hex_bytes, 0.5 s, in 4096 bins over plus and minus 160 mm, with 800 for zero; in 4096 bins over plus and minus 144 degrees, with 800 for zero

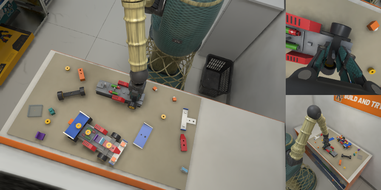R 69 1012 450, 1 100 -1, 96 -1 -28, 28. Base. Camera 1083, 10 91 41, 99 -11 0

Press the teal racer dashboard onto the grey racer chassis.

809809768800800800BEB800800800
